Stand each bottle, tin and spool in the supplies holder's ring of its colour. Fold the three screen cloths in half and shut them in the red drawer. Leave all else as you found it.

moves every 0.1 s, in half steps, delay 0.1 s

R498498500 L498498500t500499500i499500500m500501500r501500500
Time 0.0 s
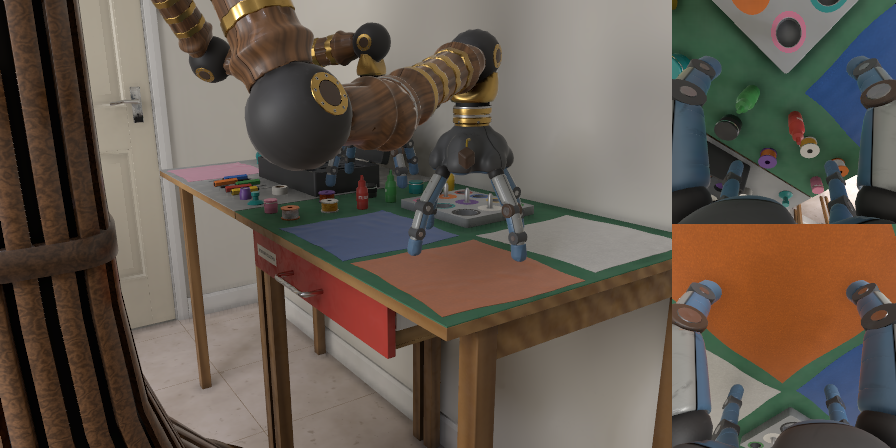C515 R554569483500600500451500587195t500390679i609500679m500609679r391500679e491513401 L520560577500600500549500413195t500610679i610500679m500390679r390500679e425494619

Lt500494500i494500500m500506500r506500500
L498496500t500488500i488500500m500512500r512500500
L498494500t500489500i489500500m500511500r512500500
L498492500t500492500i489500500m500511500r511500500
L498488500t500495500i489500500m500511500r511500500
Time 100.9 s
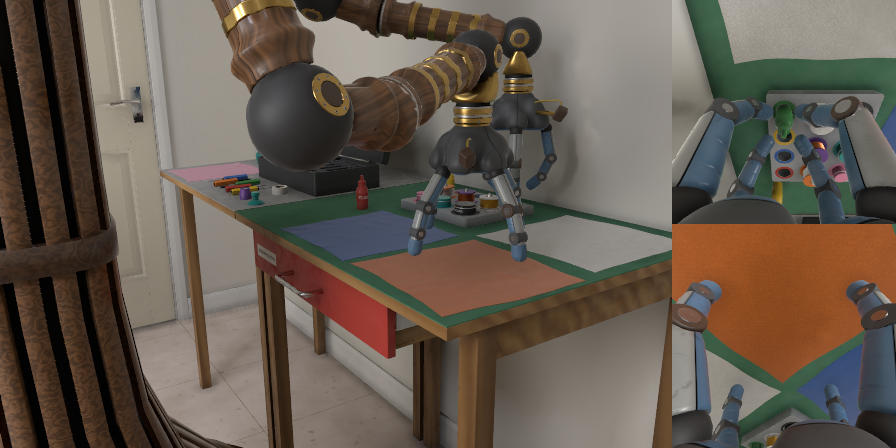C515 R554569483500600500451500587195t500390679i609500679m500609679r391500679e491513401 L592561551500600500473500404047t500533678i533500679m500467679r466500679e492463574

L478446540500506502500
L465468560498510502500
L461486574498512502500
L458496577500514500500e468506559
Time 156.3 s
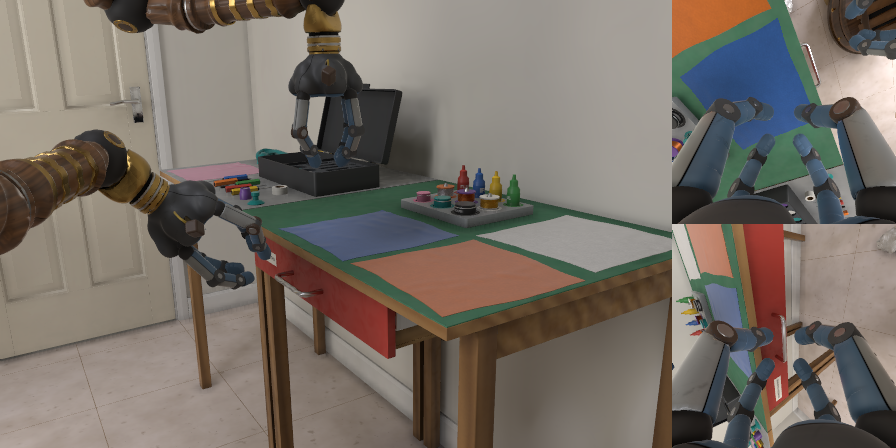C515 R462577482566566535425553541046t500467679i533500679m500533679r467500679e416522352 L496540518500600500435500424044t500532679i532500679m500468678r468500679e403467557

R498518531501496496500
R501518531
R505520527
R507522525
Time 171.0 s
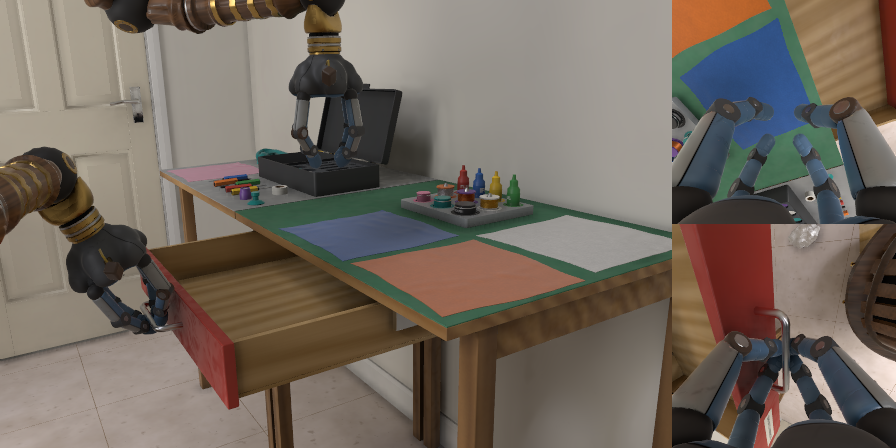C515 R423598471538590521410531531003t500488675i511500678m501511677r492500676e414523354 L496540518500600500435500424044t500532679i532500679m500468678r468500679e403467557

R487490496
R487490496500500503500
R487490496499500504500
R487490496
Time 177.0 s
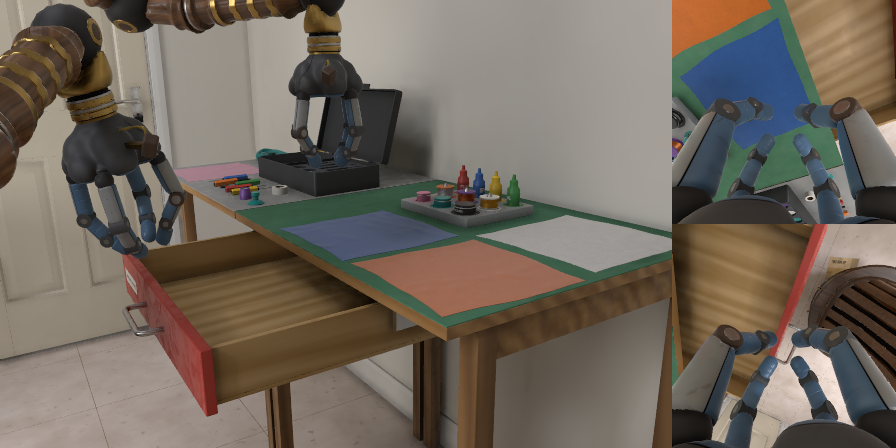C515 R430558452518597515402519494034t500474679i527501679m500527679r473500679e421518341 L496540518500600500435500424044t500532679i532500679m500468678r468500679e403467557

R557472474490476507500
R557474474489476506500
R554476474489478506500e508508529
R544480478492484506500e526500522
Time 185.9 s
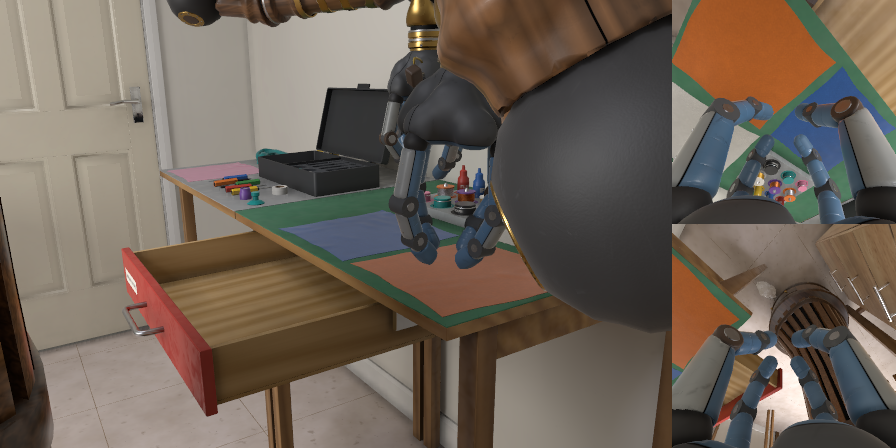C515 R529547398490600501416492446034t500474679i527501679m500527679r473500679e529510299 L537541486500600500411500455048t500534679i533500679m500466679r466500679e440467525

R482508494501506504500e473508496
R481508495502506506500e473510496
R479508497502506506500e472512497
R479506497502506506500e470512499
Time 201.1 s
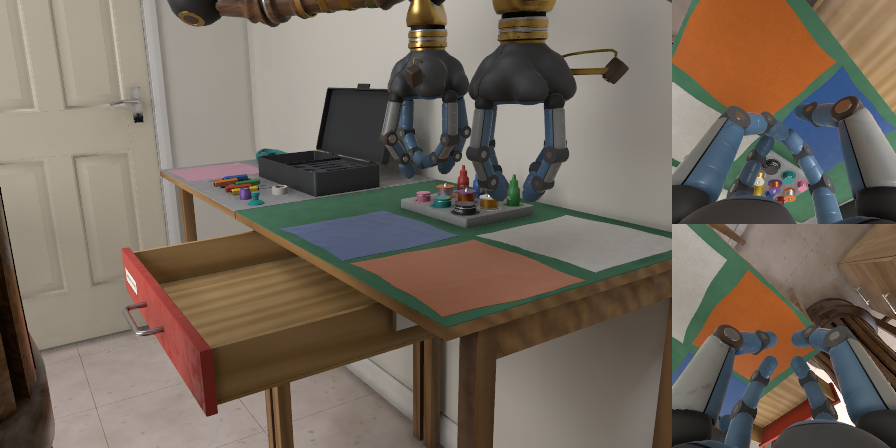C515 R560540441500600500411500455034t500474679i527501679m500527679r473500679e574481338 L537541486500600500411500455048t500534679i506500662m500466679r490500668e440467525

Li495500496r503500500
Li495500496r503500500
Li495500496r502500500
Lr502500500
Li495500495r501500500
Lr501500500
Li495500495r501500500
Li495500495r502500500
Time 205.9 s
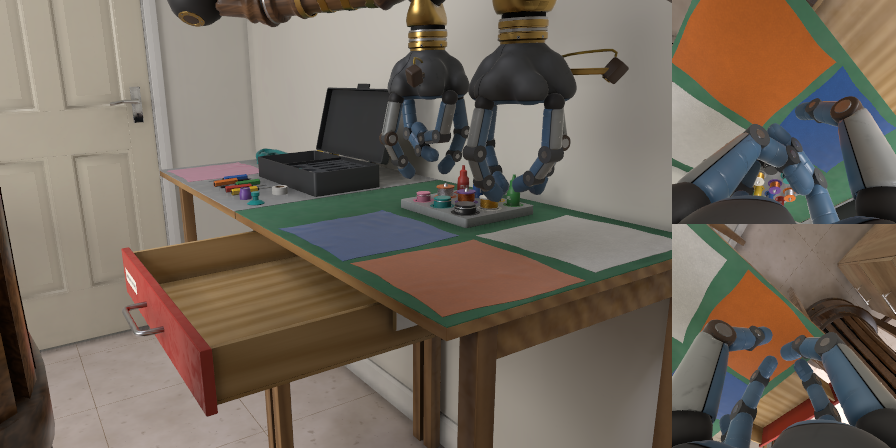C515 R560540441500600500411500455049t500465679i506500668m500534679r473500679e574481338 L537541486500600500411500455048t500534679i475500613m500466679r515500653e440467525

Ri492500494 Lr504500495
Ri493500494 Lr504500495
Ri493500494 Lr504500495
Ri493500494 Lr504500495
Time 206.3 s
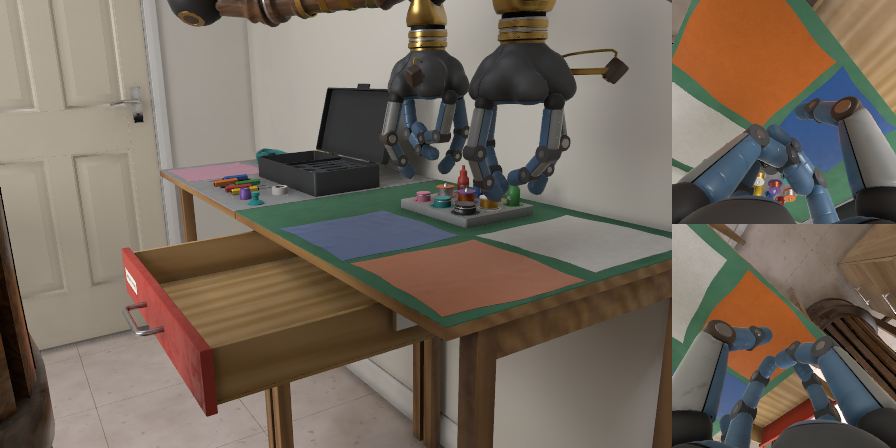C515 R560541441500600500411500455049t500465679i498500662m500534679r473500679e574481338 L537541486500600500411500455048t500534679i475500613m500466679r516500650e440467525

Ri493500494 Lr504500495
Ri493500493 Lr504500495
Ri494500493 Lr504500495
Ri494500493 Lr504500495
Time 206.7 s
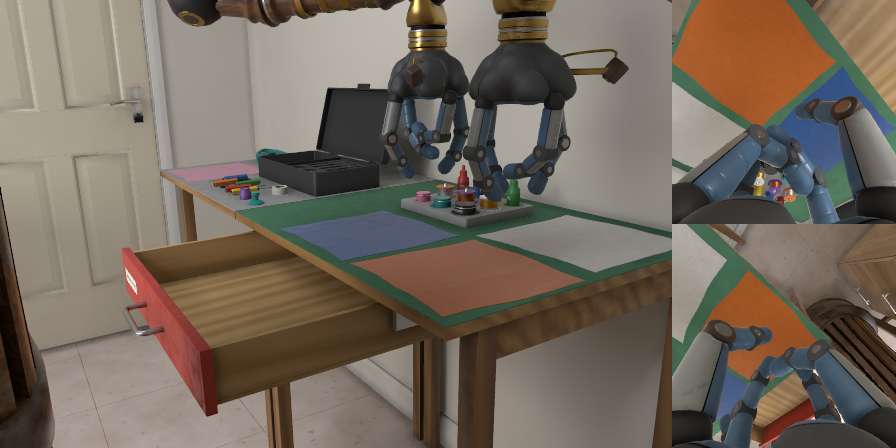C515 R560541441500600500411500455049t500465679i488500653m500534679r473500679e574481338 L537541486500600500411500455048t500534679i475500612m500466679r516500649e440467525

Ri494500493 Lr504500495
Ri494500493 Lr504500495
Ri495500493 Lr504500495
Ri495500493 Lr504500495
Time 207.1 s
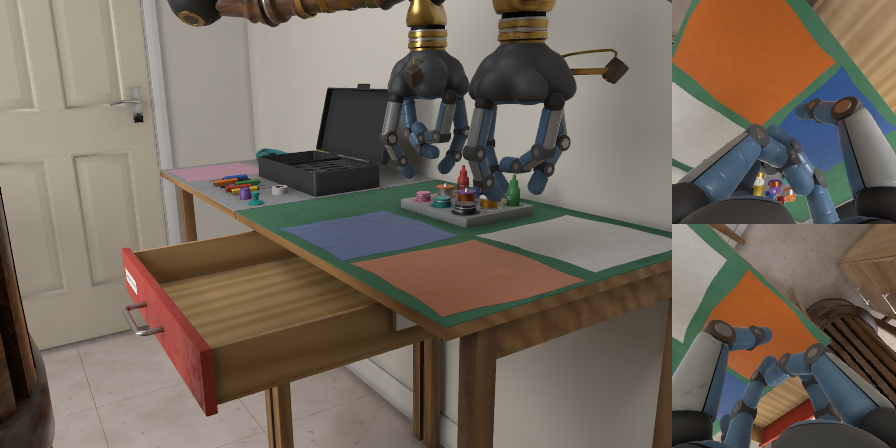C515 R560541441500600500411500455049t500465679i482500646m500534679r473500679e574481338 L537541486500600500411500455048t500534679i475500612m500466679r517500648e440467525

Ri495500492 Lr504500495
Ri495500492
Ri495500492 Lr504500495
Ri497500493
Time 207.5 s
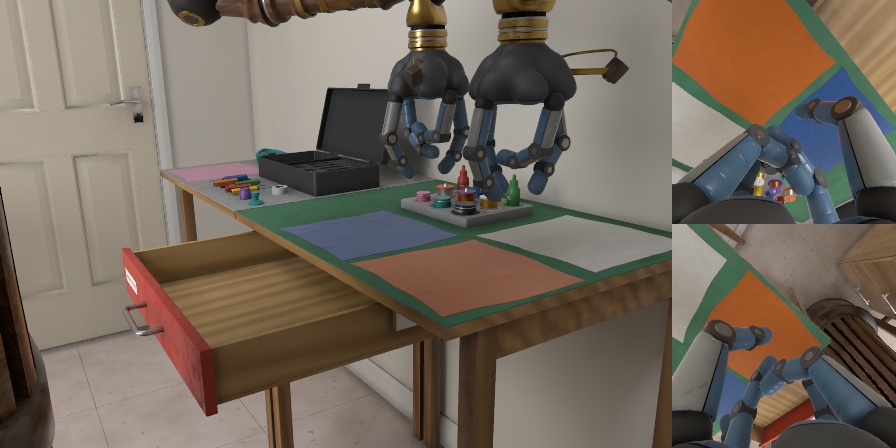C515 R560541441500600500411500455049t500465679i475500635m500534679r473500679e574481338 L537541486500600500411500455048t500534679i475500612m500466679r517500648e440467525

Ri498500495 Lr504500495
Ri499500496
Ri500500496
Ri500500497
Ri500500497
Ri500500497
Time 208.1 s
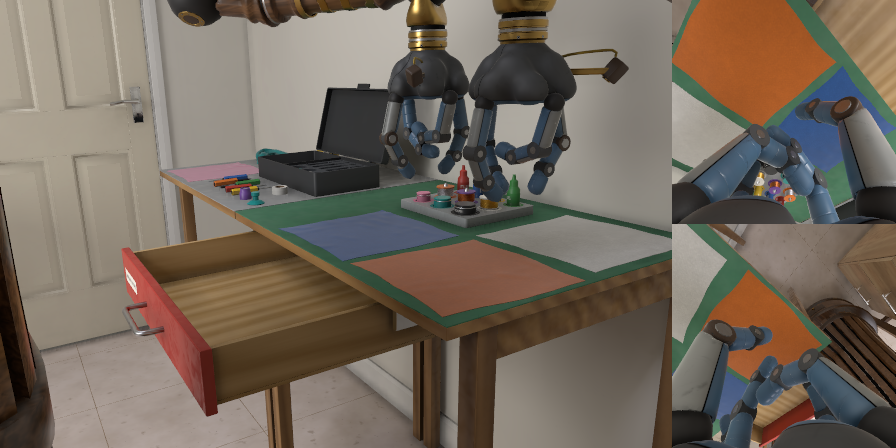C515 R560541441500600500411500455049t500465679i473500625m500534679r473500679e574481338 L537541486500600500411500455048t500534679i475500612m500466679r517500647e440467525

Ri500500497
Ri500500497r504500500
Ri500500497r509500496
Ri500500497r509500496
Ri500500497r509500496
Ri500500497r509500495
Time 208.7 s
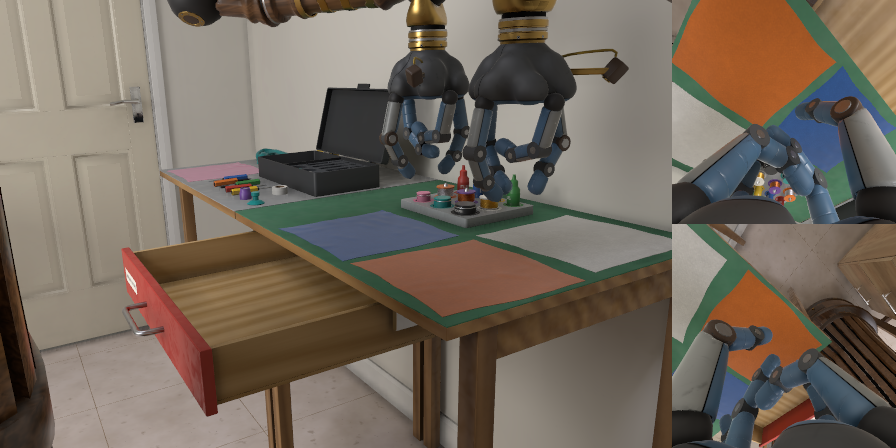C515 R560541441500600500411500455049t500465679i473500622m500534679r479500677e574481338 L537541486500600500411500455048t500534679i475500612m500466679r517500647e440467525

Ri500500497r508500495
Ri500500497r508500495
Ri501500497r508500495
Ri501500497r508500495
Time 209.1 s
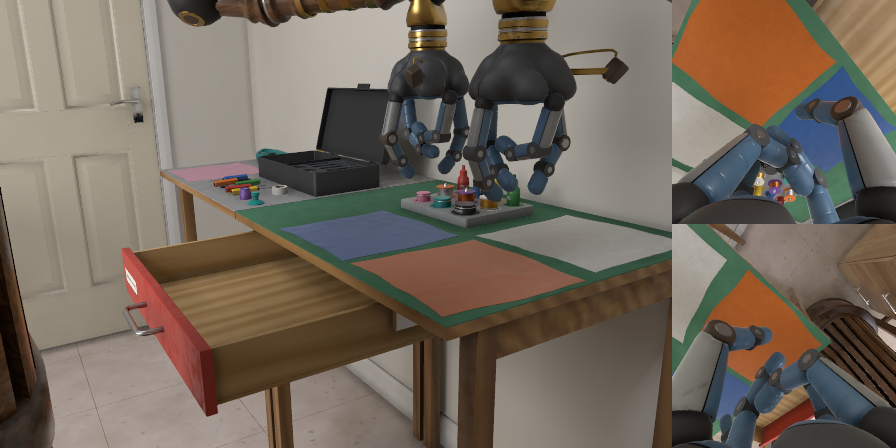C515 R560541441500600500411500455049t500465679i473500618m500534679r490500671e574481338 L537541486500600500411500455048t500534679i475500612m500466679r517500647e440467525

Ri501500497r508500494
Ri500500497r508500494
Ri500500498r507500494
Rr507500494
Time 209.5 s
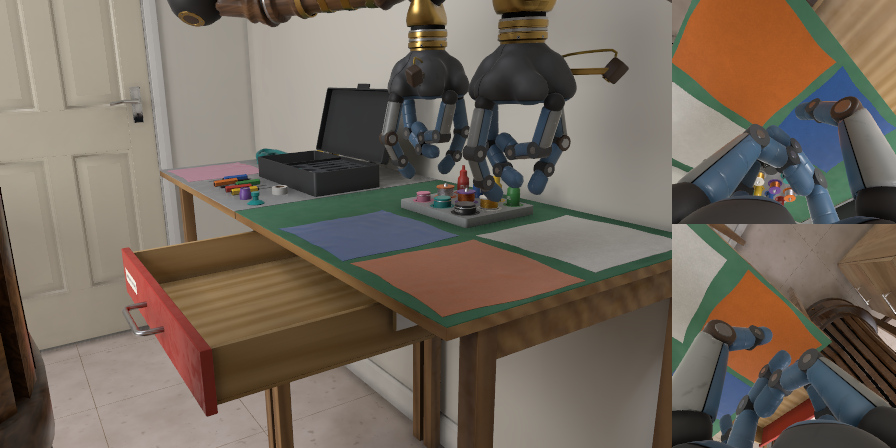C515 R560540441500600500411500455049t500465679i474500614m500534679r500500664e574481338 L537541486500600500411500455048t500534679i475500612m500466679r517500647e440467525

R499500498r507500494
R499506498r507500493e504502505 L499506498e504508499
R499520498r507500493e504516505 L499520498e504522499
R499534498r506500493e501534504 L499534498e504536499
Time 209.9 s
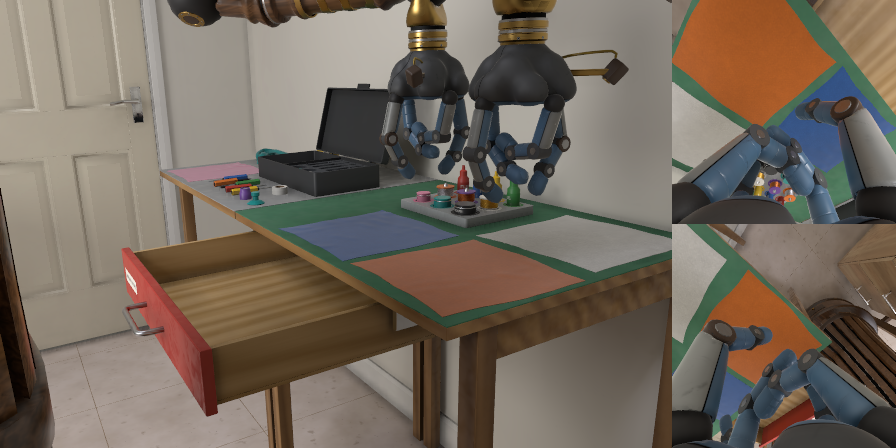C515 R560541441500600500411500455049t500465679i474500613m500534679r509500657e574481338 L537541486500600500411500455048t500534679i475500612m500466679r517500647e440468525

R499544498r506500493e498542504 L499544498e503544497
R499550498r506500493e497544503 L499550498e502546496
R497544497t500503498r506500493e500540503 L499544498e503542497
R497538497r506500493e501540504 L497538497e503540500
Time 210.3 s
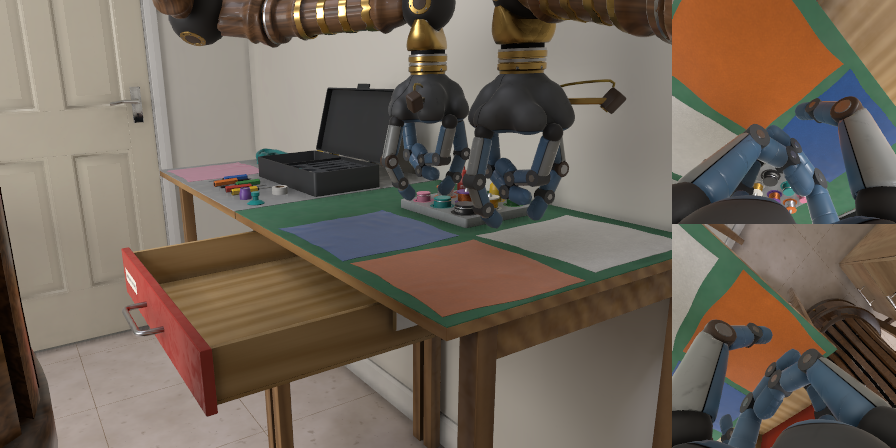C515 R560551441500600500411500455050t500465679i474500613m500534679r515500649e574489338 L537551486500600500411500455048t500534679i475500612m500466679r517500647e440477525

R499538498t500503498r506500493e501542504 L497538497e503542500
R499542498t500503498r505500493e499542506 L497542500e503544497
R499542498r505500493e500540503 L497542500e503542497
R499538498t500502498r505500493e501538504 L499538498e504538499
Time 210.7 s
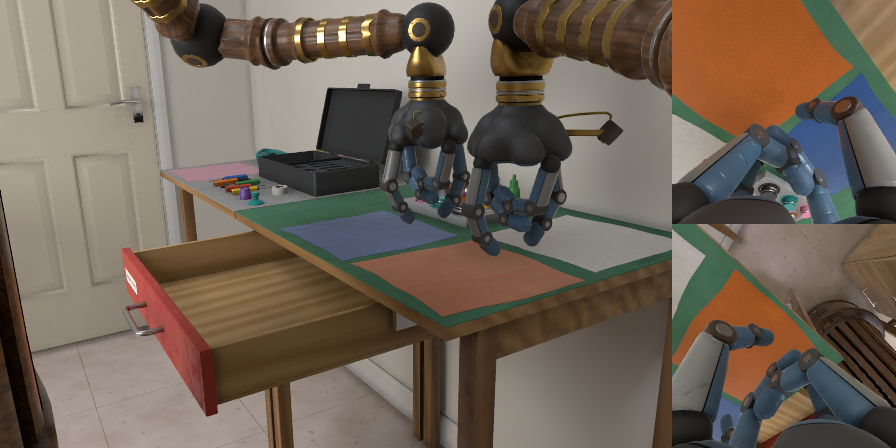C515 R560559441500600500411500455046t500469677i475500613m500534679r516500647e574499338 L537559486500600500411500455048t500534679i475500612m500466679r517500647e440486525

R499536498r505500493e501540504 L499536498e504538499
R499534498r505500493e501538504 L499534498e504538499
R499526498r505500493e504534505 L499526498e504534502
R499512498r505500493e504520505 L499512498e504520502
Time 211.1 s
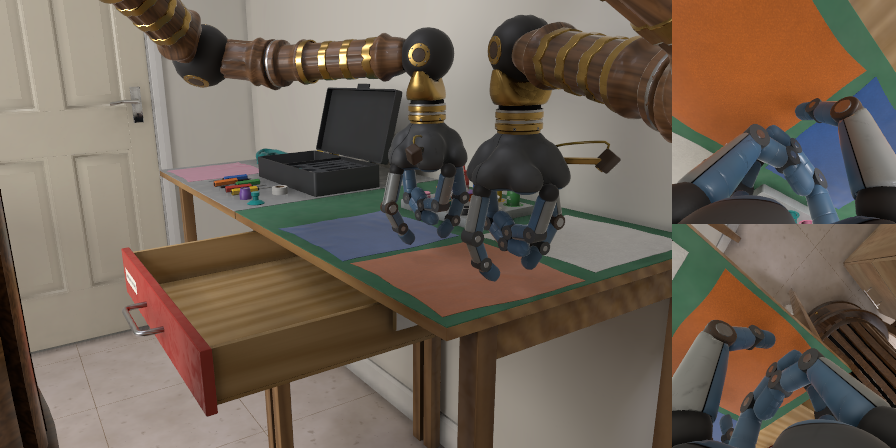C515 R560569441500600500411500455044t500471674i475500612m500534679r516500646e574507338 L537569486500600500411500455048t500534679i475500612m500466679r517500647e440495525

Rr505500493
Rr505500493
Rr505500493
hold
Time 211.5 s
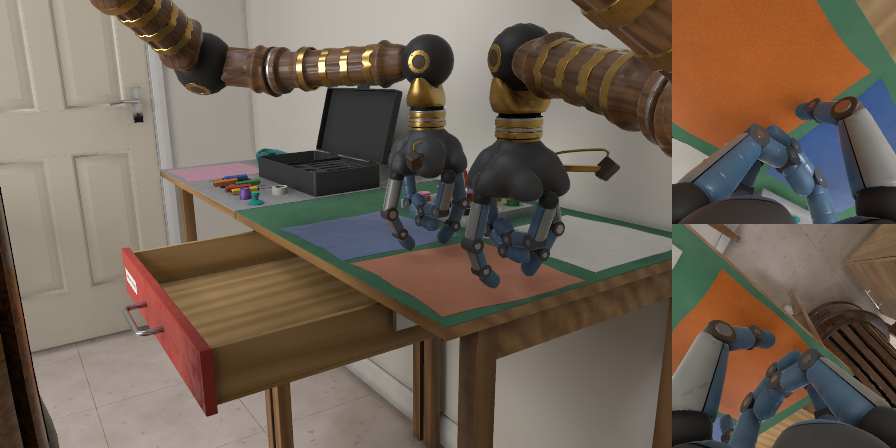C515 R560570441500600500411500455044t500471674i474500612m500534679r516500645e575510338 L537570486500600500411500455048t500534679i475500612m500466679r517500647e440497526

Rr505500493
hold
Rr505500493 L499498498
hold
Rr505500493
hold
hold
Rr505500493
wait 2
Rt500493500r505500493
hold
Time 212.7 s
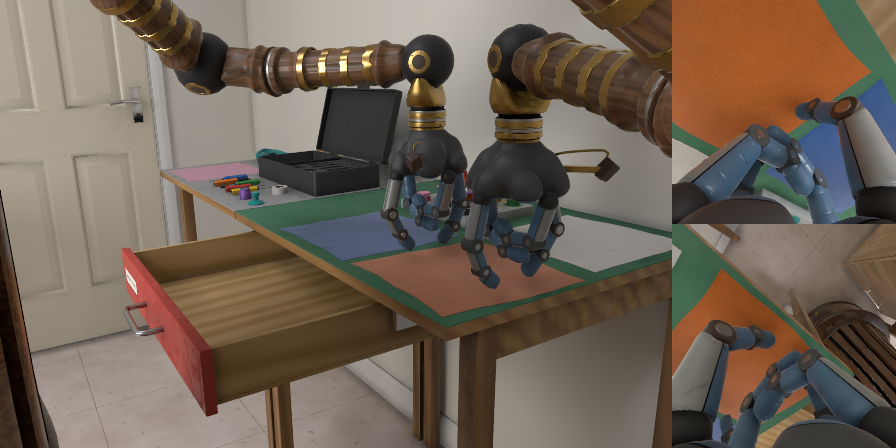C515 R560571441500600500411500455044t500471674i474500612m500534679r516500644e575510338 L537571486500600500411500455048t500534679i475500612m500466679r517500647e440497525

Rt500492501
hold
hold
Rt500499500r505500493
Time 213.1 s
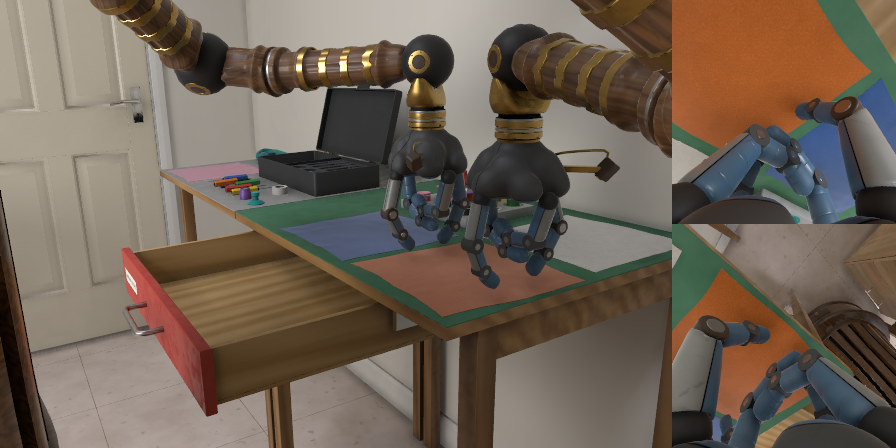C515 R560571441500600500411500455053t500462675i474500612m500534679r516500644e575510338 L537571486500600500411500455048t500534679i475500612m500466679r517500647e440497525

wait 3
Rt500503504m500496501
hold
Rt500503503
Rt500503503m500496501
Rt500503503m500496501
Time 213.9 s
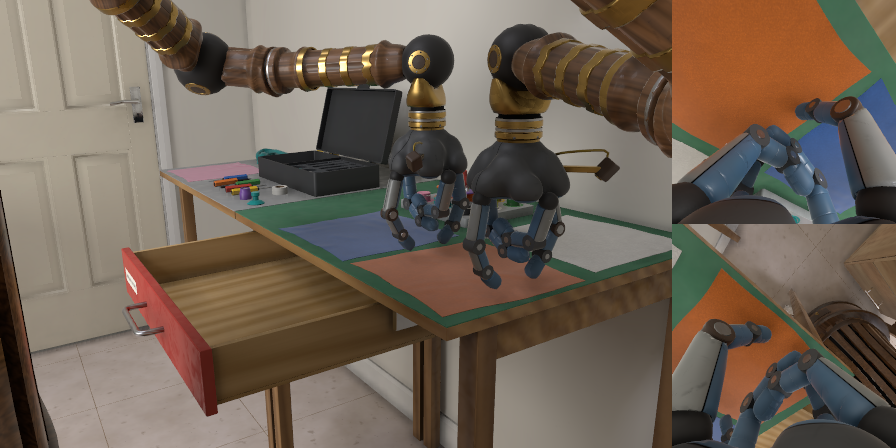C515 R560571441500600500411500455048t500464679i474500612m500531680r516500644e575510338 L537571486500600500411500455048t500534679i475500612m500466679r517500647e440497525

Rt500503503
Rt500503502m500496500
Rt500505501m500496500
Rt500508500m500496500
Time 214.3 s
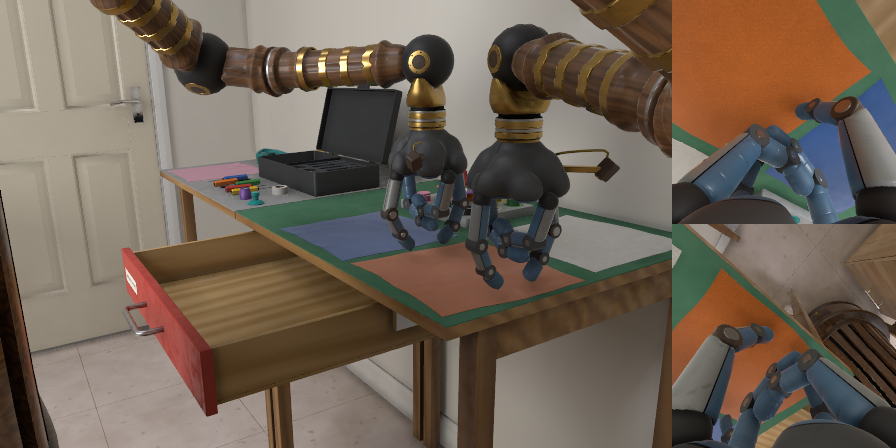C515 R560571441500600500411500455040t500468683i474500612m500527681r516500644e575510338 L537571486500600500411500455048t500534679i475500612m500466679r517500647e440497525

Rt500510498m500496500
Rt500512497m500496500
Rt500513495m500496500
Rt500513495m500496500
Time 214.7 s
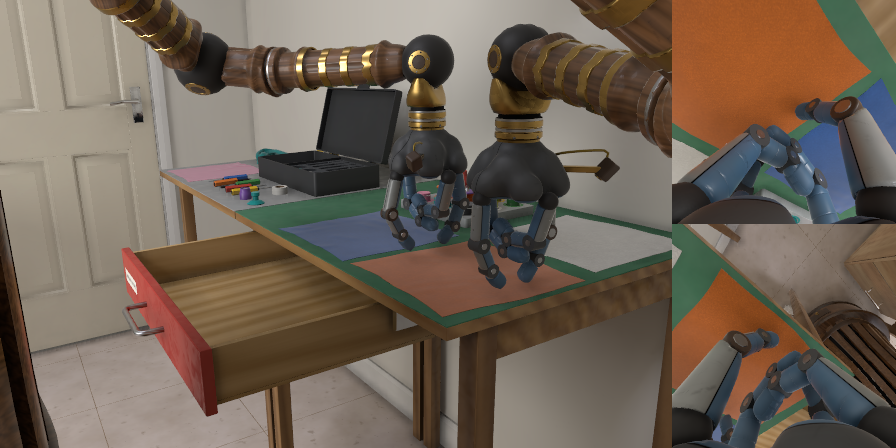C515 R560571441500600500411500455026t500477682i474500612m500523681r516500644e575510338 L537571486500600500411500455048t500534679i475500612m500466679r517500647e440497525

Rt500512495m500496500
Rt500508496m500496500
Rm500496500
Rm500495499
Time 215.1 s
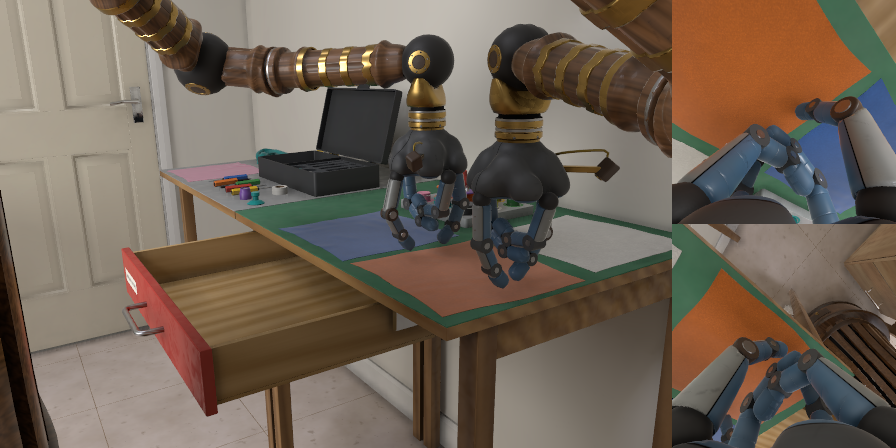C515 R560571441500600500411500455006t500493676i474500612m500519681r516500644e575510338 L537571486500600500411500455048t500534679i475500612m500466679r517500647e440497525

Rm500493498
Rm500494498
Rm500496498
Rt500493502m500504501r502500501
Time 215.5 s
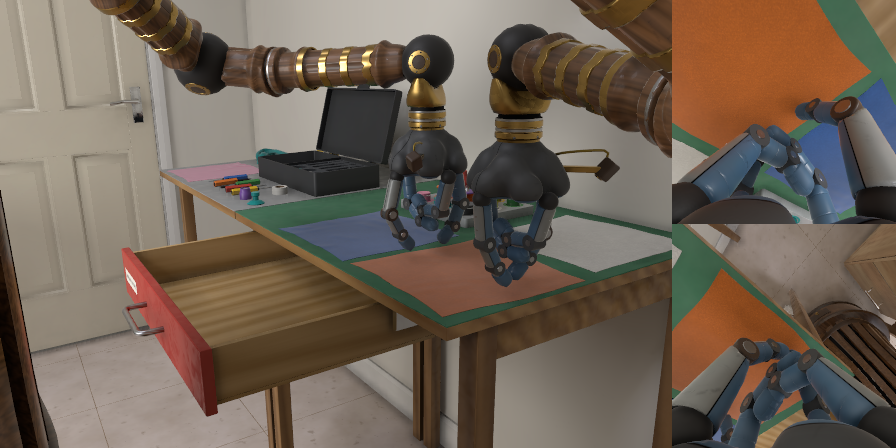C515 R560571441500600500411500455000t500496674i474500612m500513681r516500644e575510338 L537571486500600500411500455048t500534679i475500612m500466679r517500647e440497525

Rm500504501
Rt500493502r502500501
Rt500493501m500504500r501500501
Rt500493501m500504500r501500501
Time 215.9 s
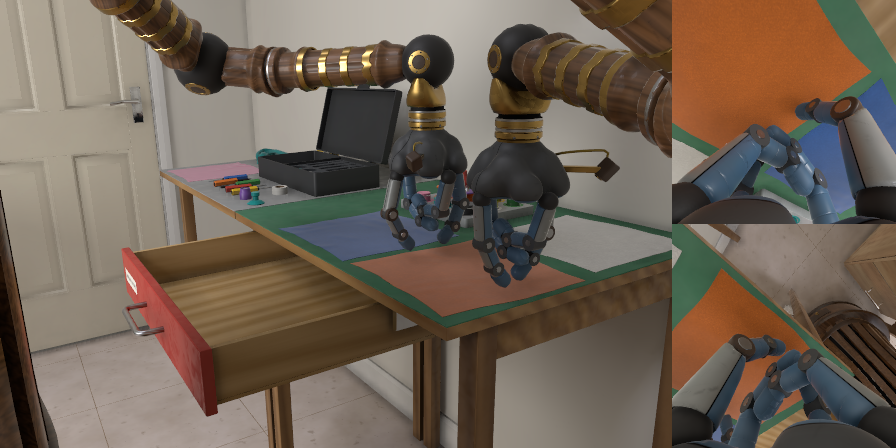C515 R560571441500600500411500455007t500489676i474500612m500515681r516500648e575510338 L537571486500600500411500455048t500534679i475500612m500466679r517500647e440497525

Rt500493501m500504500r501500501
Rt500493501m500504500r501500501
Rt500493501m500504500r501500501
Rt500493501m500504500r501500501
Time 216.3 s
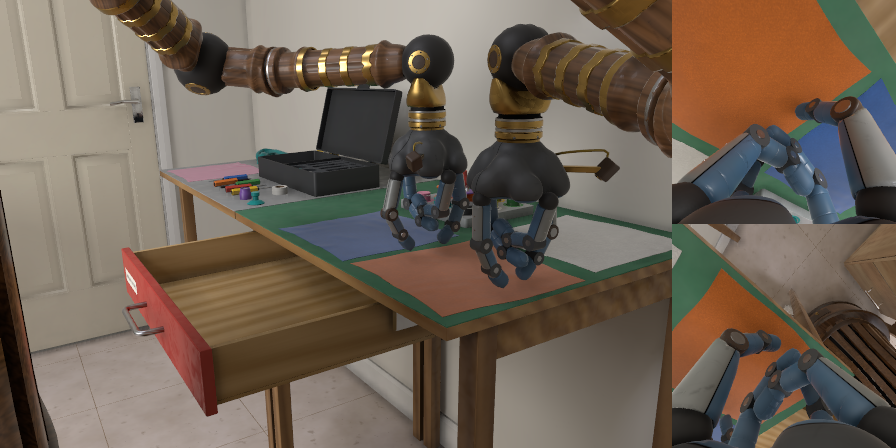C515 R560571441500600500411500455020t500480677i474500612m500519681r515500651e575510338 L537571486500600500411500455048t500534679i475500612m500466679r517500647e440497525

Rt500493501m500504500r501500502
Rt500493500m500504500r501500501
Rt500493500m500504500r501500500
Rm500504500
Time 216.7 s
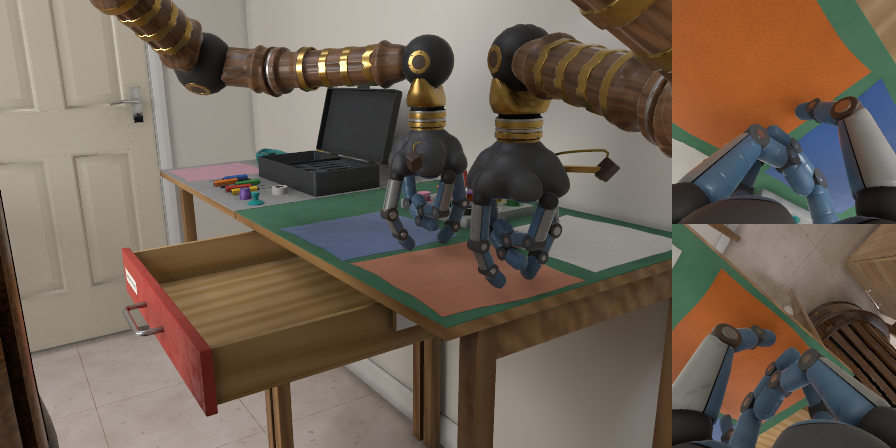C515 R560571441500600500411500455034t500471678i474500612m500524681r513500655e575510338 L537571486500600500411500455048t500534679i475500612m500466679r517500647e440497525

Rt500499499m500504500 Lr500500502
Rt500502498m500504500
Rm500504500
Rt500503498m500504500 Lr500500501
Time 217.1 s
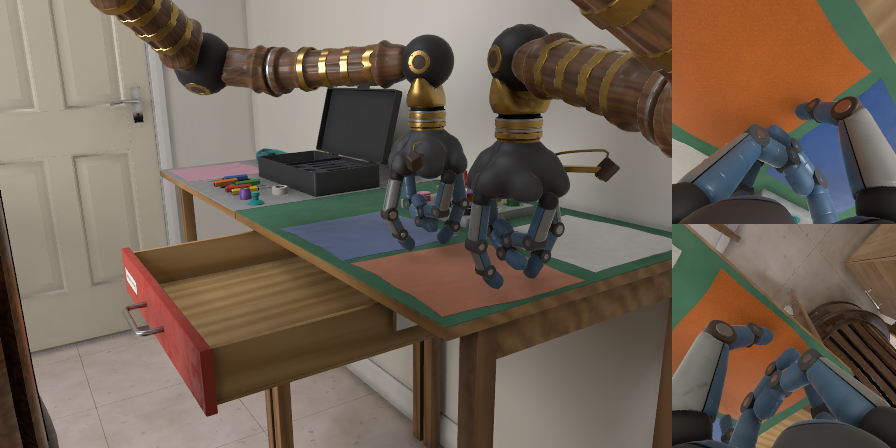C515 R560571441500600500411500455041t500468677i474500612m500529681r513500655e575510338 L537571486500600500411500455048t500534679i475500613m500466679r516500650e440497525

Rt500503498m500504500 Lr500500501
Rm500504499
Rm500504500 Lr501500501
Rm500502499 Lr501500501
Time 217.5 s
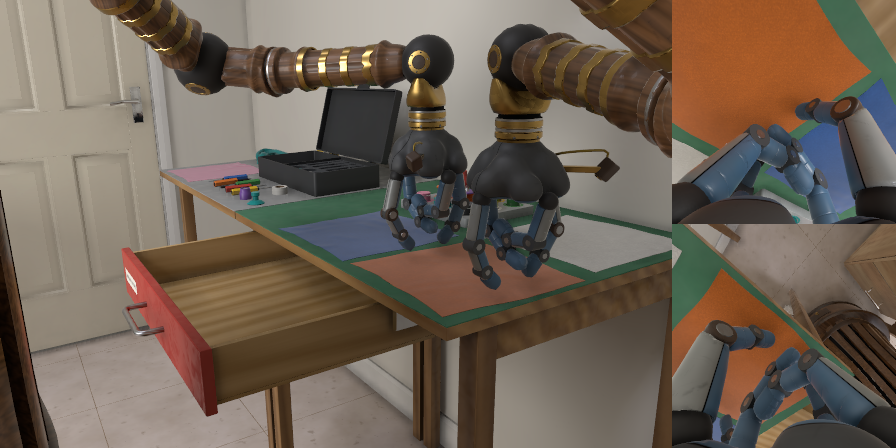C515 R560571441500600500411500455042t500471675i474500612m500533680r513500655e575510338 L537571486500600500411500455048t500534679i475500613m500466679r515500652e440497525

Lr501500501
Lr501500500
hold
hold
Lr501500499
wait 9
R499500498 L499500498
R499502498 L499502498
R496506498 L499506498
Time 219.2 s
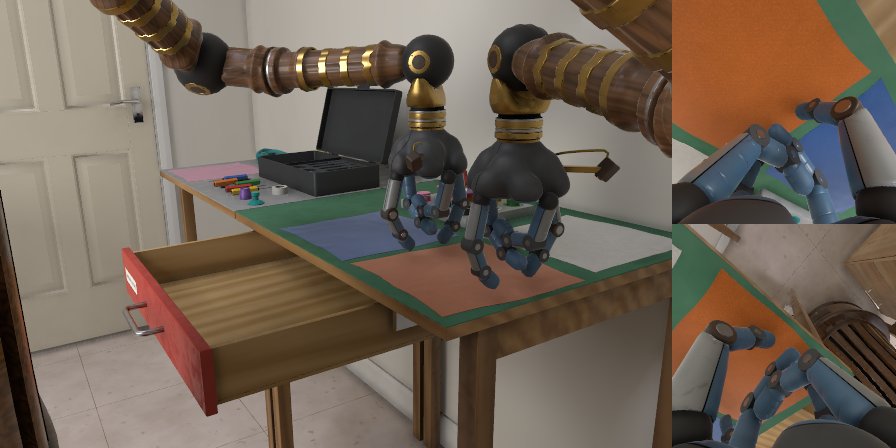C515 R560571441500600500411500455044t500471675i474500612m500535679r513500655e574510338 L537571486500600500411500455048t500534679i475500613m500466679r514500654e440497525

R496506498 L499508498502500499500
R499506498 L499506498
R499506498 L499506498
R497506497 L500506500
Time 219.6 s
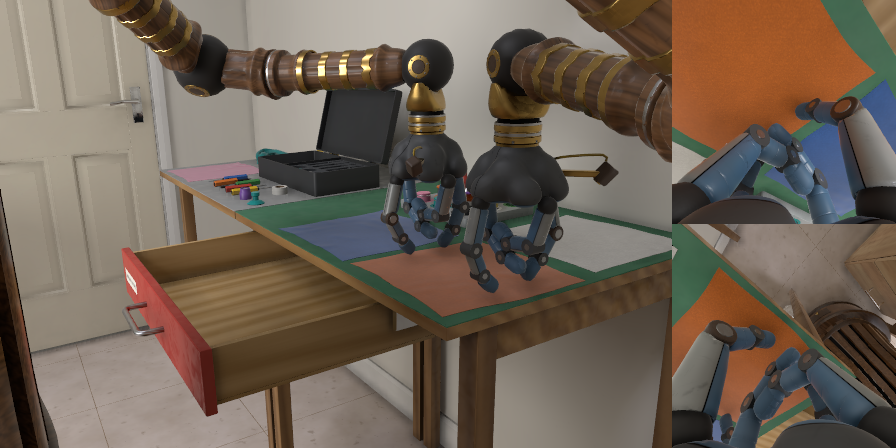C515 R560572441500600500411500455044t500471675i474500612m500535679r513500655e574511338 L537572486500600500411500455048t500534679i475500613m500466679r514500654e440498525

R497504497 L500504500
R499502498 L499502498
hold
hold
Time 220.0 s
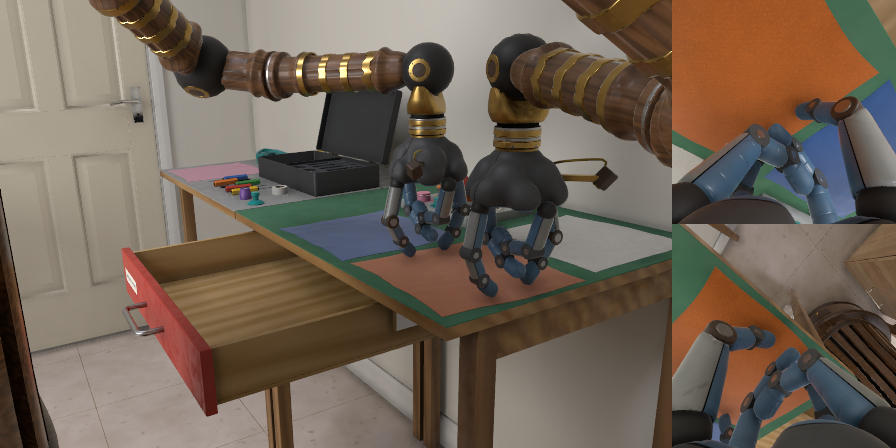C515 R559573441500600500411500455044t500471675i474500612m500535679r513500655e574511338 L537574486500600500411500455048t500534679i475500613m500466679r514500654e440498525

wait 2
R499500498 L499500498
L499502498
R499500498 L499502498
R499500498 L499502498
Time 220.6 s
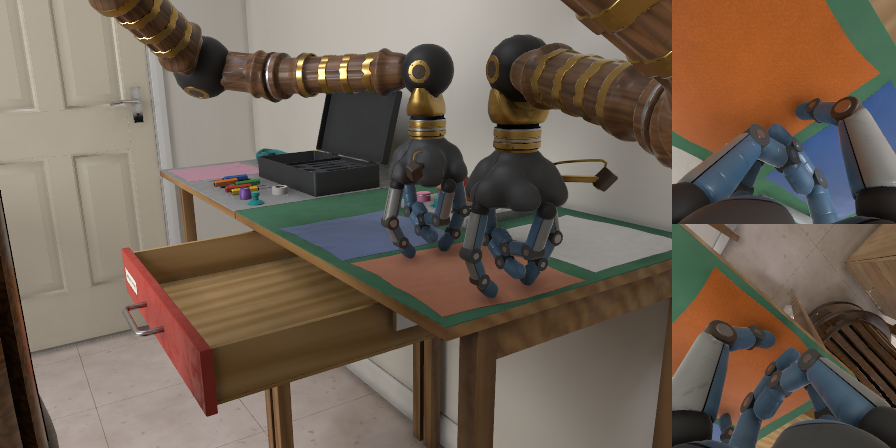C515 R559574441500600500411500455044t500471675i474500612m500535679r513500655e574511338 L537574486500600500411500455048t500534679i475500613m500466679r514500654e440499525

L499502498
R499500498 L499504498
hold
R500502500
L499502498
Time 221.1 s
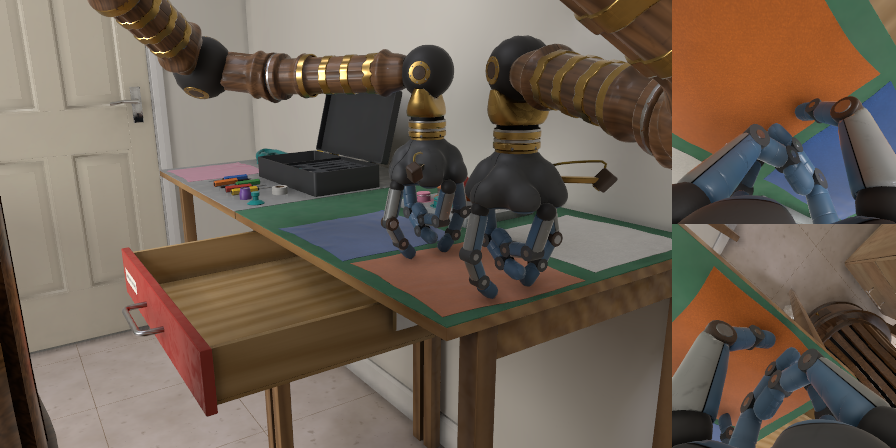C515 R559574441500600500411500455044t500471675i474500612m500535679r513500655e574511338 L537574486500600500411500455048t500533678i475500613m500466678r514500654e440499524

hold
hold
R499500498
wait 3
Lt500496503m500504500
hold
L500502500m500504500
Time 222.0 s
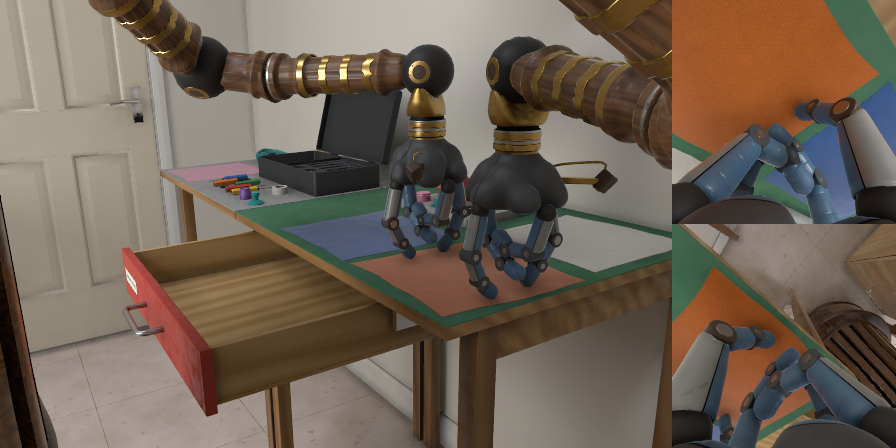C515 R559574441500600500411500455044t500471675i474500612m500535679r513500655e573511338 L537574486500600500411500455046t500533679i475500613m500467679r514500654e440499524

Lt500496502m500504500
Lt500496502m500504500
Lt500496502m500504500
Lt500494500m500504500
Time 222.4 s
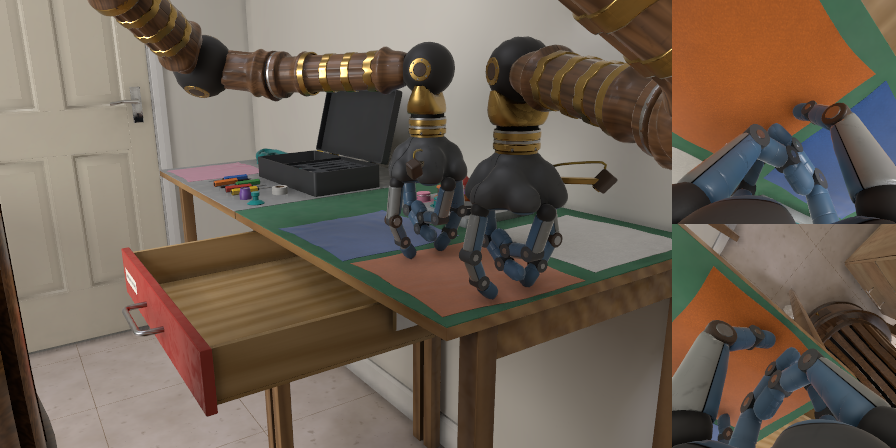C515 R559574441500600500411500455044t500471675i474500612m500535679r513500655e573511338 L537573486499600500411499455039t500530683i475500613m500472679r514500654e441498525

Lt500489497m500504500
Lt500485494m500504500
Lm500504500
Lt500485494m500504500
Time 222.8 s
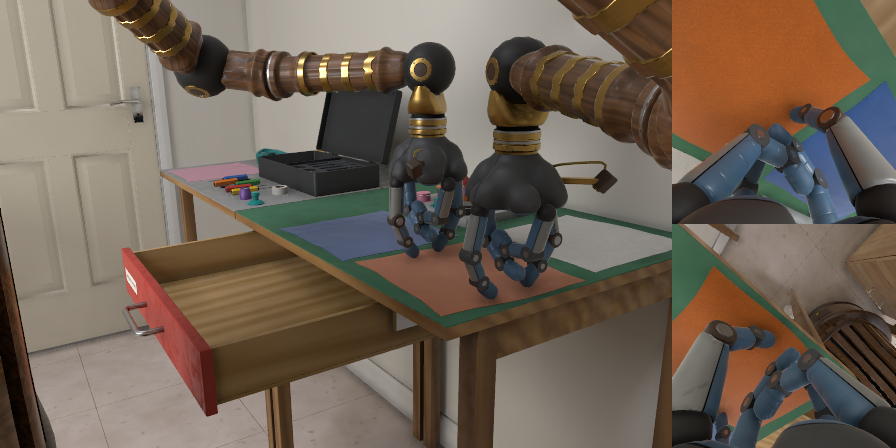C515 R559574441500600500411500455044t500471675i474500612m500535679r513500655e573511338 L537574486499600499411499455025t500522681i475500613m500477679r514500654e441498524

Lt500486493m500504500
Lt500487494m500504500
Lt500493497m500504500
Lt500498500m500504500
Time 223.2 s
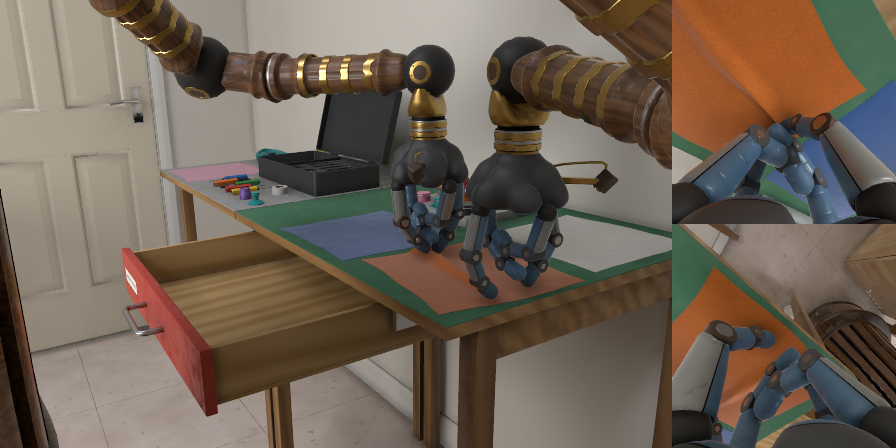C515 R560574441500600500411500455045t500471675i474500612m500535679r513500655e574511338 L538574486500600500411500455005t500505674i475500613m500481679r514500654e440499524

Lt500501501m500504500
Rt500504503m500496501 Lm500504500
hold
Rt500504503m500496501 Lm500504499
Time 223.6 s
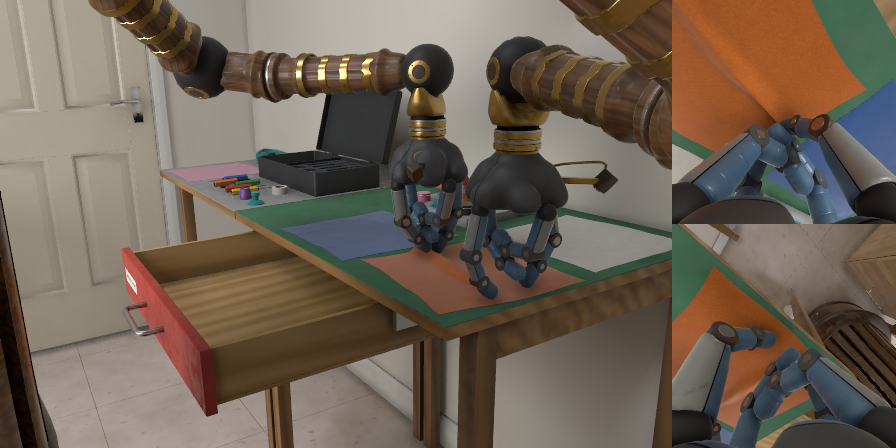C515 R559574441500600500411500455043t500472675i474500612m500535679r513500655e574511338 L538574486501600501411501455003t500504674i475500613m500482680r514500654e440499525

Rt500504503m500496501 Lm500505499
Rt500504502m500496500
Rt500504502m500496500 Lm500506498
Rt500507500 Lm500507498
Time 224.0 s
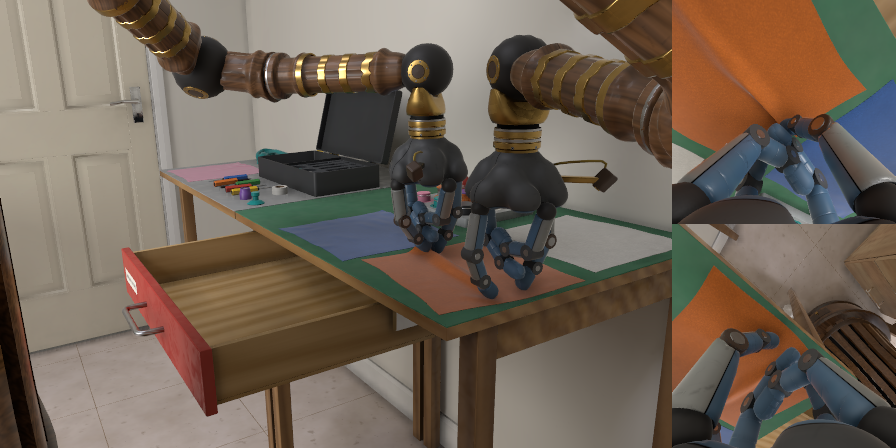C515 R559574441499600500411499455035t500478680i474500612m500533681r513500655e574511338 L538574486501600501411502455002t500504674i475500613m500483681r514500654e440499525

Rt500509498m500496500
Rt500512496 Lm500507497
Rt500511495m500496500 Lm500508496
Rm500496500
